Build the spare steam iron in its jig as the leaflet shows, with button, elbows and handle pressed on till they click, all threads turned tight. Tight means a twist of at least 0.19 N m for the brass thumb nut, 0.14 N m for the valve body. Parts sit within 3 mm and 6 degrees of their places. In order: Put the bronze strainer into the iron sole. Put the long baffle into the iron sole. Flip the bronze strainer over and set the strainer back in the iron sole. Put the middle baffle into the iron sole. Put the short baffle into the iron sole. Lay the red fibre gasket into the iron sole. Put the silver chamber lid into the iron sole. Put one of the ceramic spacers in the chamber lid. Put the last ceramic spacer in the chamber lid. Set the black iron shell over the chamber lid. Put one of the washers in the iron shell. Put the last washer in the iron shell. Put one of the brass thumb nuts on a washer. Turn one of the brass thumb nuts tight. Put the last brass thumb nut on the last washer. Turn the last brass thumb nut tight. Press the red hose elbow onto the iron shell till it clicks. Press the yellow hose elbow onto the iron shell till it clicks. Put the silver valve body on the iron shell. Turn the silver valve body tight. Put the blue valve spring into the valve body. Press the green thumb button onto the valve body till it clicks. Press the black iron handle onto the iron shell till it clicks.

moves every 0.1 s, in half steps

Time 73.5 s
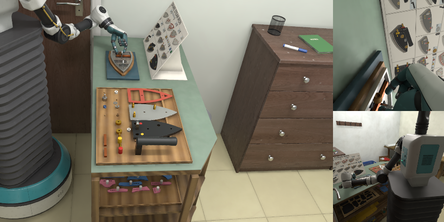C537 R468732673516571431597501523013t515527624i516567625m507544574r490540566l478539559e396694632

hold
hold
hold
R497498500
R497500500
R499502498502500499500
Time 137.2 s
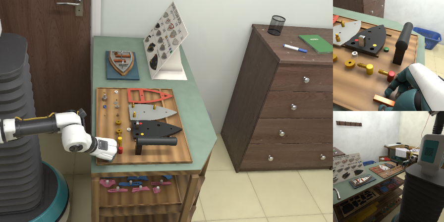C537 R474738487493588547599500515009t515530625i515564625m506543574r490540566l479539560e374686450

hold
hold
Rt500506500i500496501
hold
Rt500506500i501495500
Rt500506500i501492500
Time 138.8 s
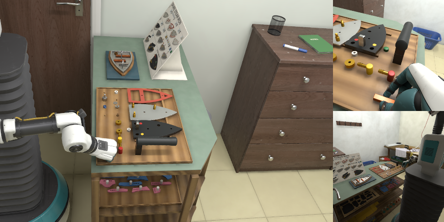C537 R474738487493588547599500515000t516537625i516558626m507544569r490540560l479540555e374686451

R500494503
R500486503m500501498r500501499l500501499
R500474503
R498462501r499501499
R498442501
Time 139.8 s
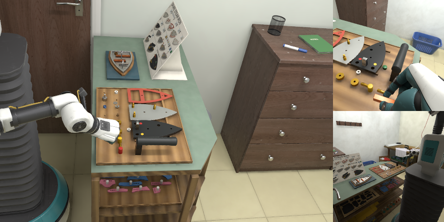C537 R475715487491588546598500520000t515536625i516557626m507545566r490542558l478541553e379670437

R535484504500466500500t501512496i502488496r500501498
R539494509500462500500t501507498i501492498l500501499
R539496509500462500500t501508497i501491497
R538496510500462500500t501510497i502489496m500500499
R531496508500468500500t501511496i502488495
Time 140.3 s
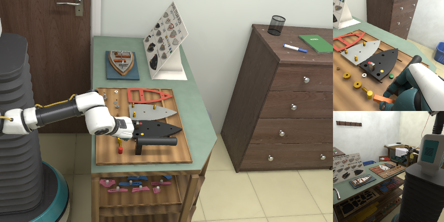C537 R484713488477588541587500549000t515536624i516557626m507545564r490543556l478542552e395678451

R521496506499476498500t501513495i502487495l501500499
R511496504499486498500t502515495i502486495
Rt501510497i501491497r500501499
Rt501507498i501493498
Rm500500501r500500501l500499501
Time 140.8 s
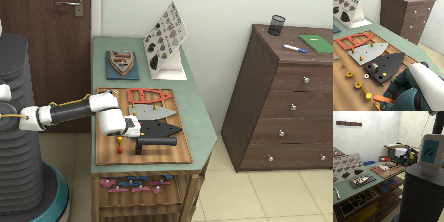C537 R488713488472588538581500559000t515537624i516557626m507545563r490543556l478542551e403679457

hold
hold
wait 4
B500500502
B501500508
B501499518
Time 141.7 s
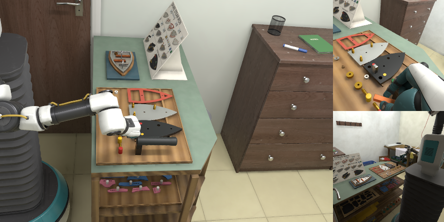C537 R488713490472588538580500559000t515537624i516558626m507545564r490543557l478541552e403679458

R498496501 B502498527
B502497537
B503497546
B504497554
B505497561
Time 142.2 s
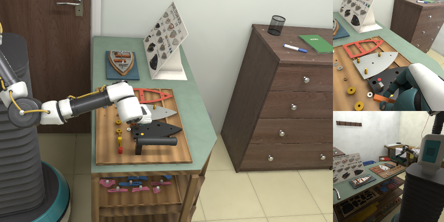C537 R496713509467588534571500570000t515537624i516558626m507545564r490543557l478541552e417679465

B505496566
B505496573
B505496578
B505496581
B506495584
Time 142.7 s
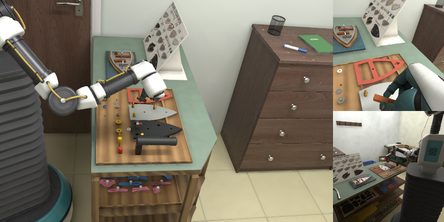C537 R505713548459588524550500587000t515537624i516558626m507545564r490543557l478541552e440679486

B506495585
B506495585
B506496585
B506496581
B506496579
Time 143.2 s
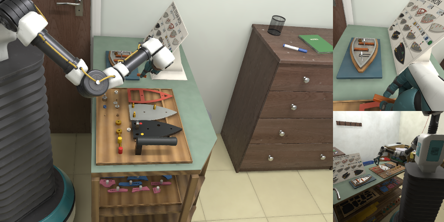C537 R501713594454588510522500598000t515537624i516558626m507545564r490543557l478541552e458679515

B505495575
B504496569
B504496563
B504497557
B503497548
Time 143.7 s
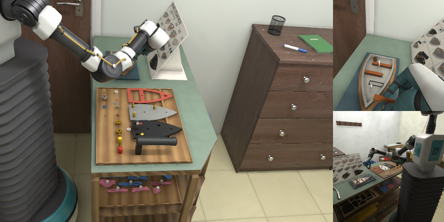C537 R488713629453588499497500600000t515537624i516558626m507545564r490543557l478541552e466679541

B503498541
B502498531
B502499522
B501499512
hold
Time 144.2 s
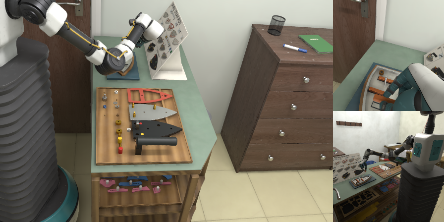C537 R480713643453588494487500599000t515537624i516558626m507545564r490543557l478541552e467679553

hold
hold
hold
hold
R488512513
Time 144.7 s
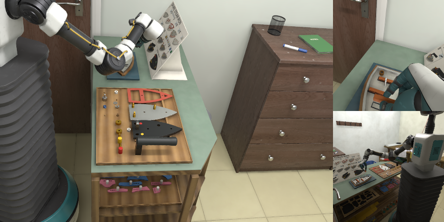C537 R480713643453588494487500599000t515537624i516558626m507545564r490543557l478541552e467679553

R480530523500502500500
R480558523
R488572513
R493576504
R497564500t502508498i502490497m500500501
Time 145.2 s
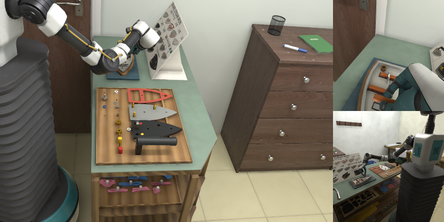C537 R477727647453588494488500599000t515537624i516558626m507545564r490543557l478541552e460684559

R499538498t502507498i502491497
R499516498t501506498i501492497
Rt501507498l501500501
Rr500500501
Ri501493498
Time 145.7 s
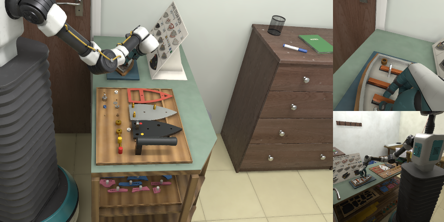C537 R477733647453588494488500599000t516536624i516557625m507545565r490543557l478541552e459685561

hold
hold
hold
R497500497500496500500
R497502500
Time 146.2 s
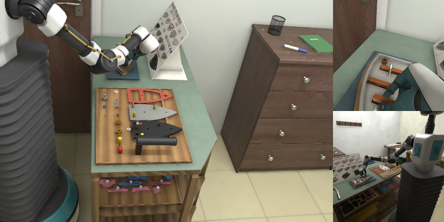C537 R477733647453588494486500599000t516536624i516557626m507545565r490543558l479541553e458685561

R497502500500496500500
R497502500
R497504497
R497504497
hold
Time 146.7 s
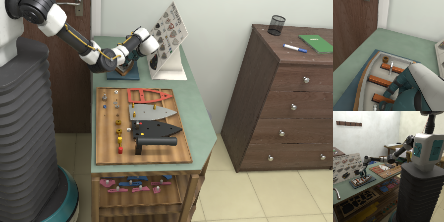C537 R477735647453588493485500599000t516536624i516557626m507545565r490543558l479541553e458685562

R497498500
hold
Rt500508498i502491497
Rt499507498i501492497
Rt500506499i501494498
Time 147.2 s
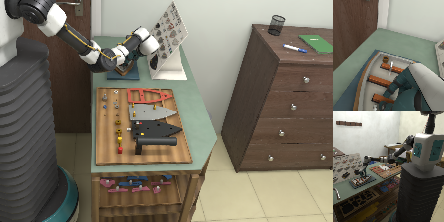C537 R477735647453588493485500599000t516536625i516557626m507545565r490543558l479541553e458685563

Rt500502499i500498499
Rt500499500i500501500
Rt500496500i500503500
Rt500494500i499505500
Rt499494500i499506500m500499503r500498503l500499502
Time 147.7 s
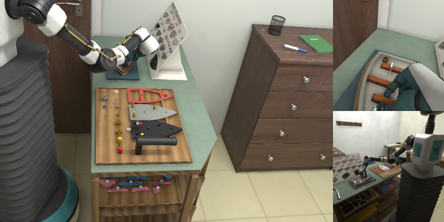C537 R477735647453588493485500599006t517532624i516560625m507545565r490543558l479541553e458685563

Rt498494500m500499504r500498504l500500503
Ri499505500m500500503r500500502l500499503
Rt498497500m500500502r500500502l500500503
R499496498t498498500m500500502r500500502
R499494498t499503499i500497499m499499505r500499504l501499503
Rt500509498i501491498m499500502r500499501l501499501
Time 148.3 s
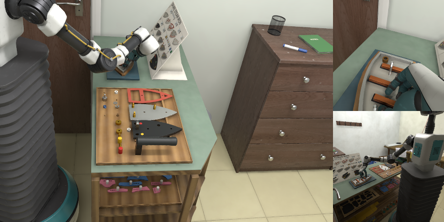C537 R477735647453588493485500599011t515529624i515565625m507544570r490541563l478540557e458684563

R496494498t501515496i502486496m500500497r500500497l501500498
Ri502489497m500500497r500500497
Rt501506499i501494499m500500497r500500497l501500497
Rt500501500i500499500m500500497r500500497l500500498
Rt500498501i499502501l500500498
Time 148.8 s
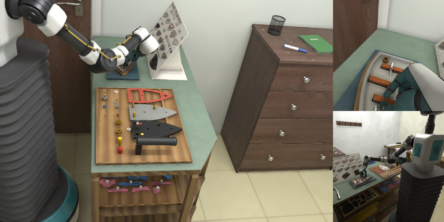C537 R477735647453588493485500599000t515536623i516558624m506544568r490540560l479540555e458685562

R499496498r500501499l500501499
Rt500501500i500499500
Rt500499500i500499500m500500501
Rt500502500r500500501
Rt500501500l500500501
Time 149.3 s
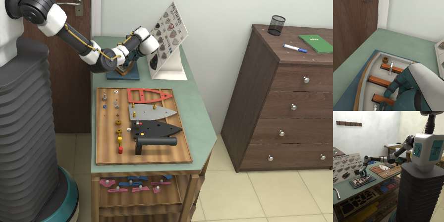C537 R477734647453588493485500599001t515535623i516559625m506544567r490541560l479540554e458685562

Rm500500502r500500502
Rl500499502
Rt500499500m500500502r500500502
Ri500501500
Rt500501500i500501500m500500499r500500499l500501499
Rt500499500m500500499
Rt500497500i499503500
hold
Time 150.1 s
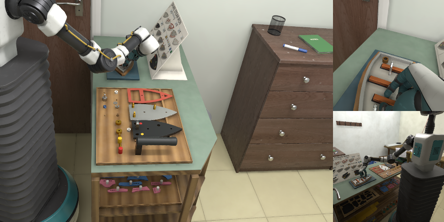C537 R477735647453588493485500599005t515533624i516561625m507544569r491541561l478541555e458685562

Rt500497500i500503500m500500502r500500502l500500501
Rt500497500i500502500l501499503
Rt500497501i500502501m500499503
Rm500500502r499500502l501499503
Rm500500502l500500502
Rm500500502r500500502l500500501
Rr500500502
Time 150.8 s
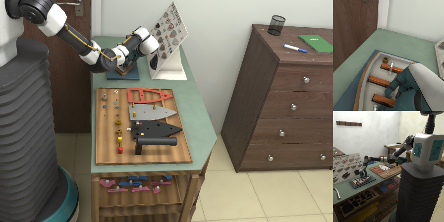C537 R477735647453588493485500599010t515529625i515564626m507543573r490541565l479539559e458685562

R497486500
R497466500r500499501
R499436498
R497406497
R497400497
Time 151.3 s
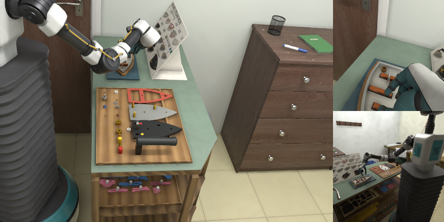C537 R477721647454588493485500599010t515529625i515564626m507543574r490540566l479539559e461683560

R499418498
R497450500
R497474500
hold
hold
hold
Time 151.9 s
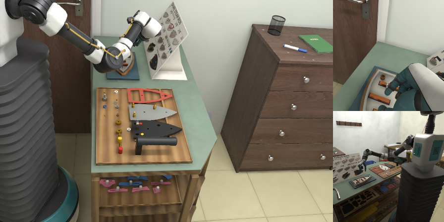C537 R477713647453588493485500599010t515529625i515564626m507543574r490540566l479539559e464680558

Rt500499500i499502500
Rt500490502i499512502
Rt500476502i499527501
Rt500466499i500534498
Rt500470497i501527496
hold
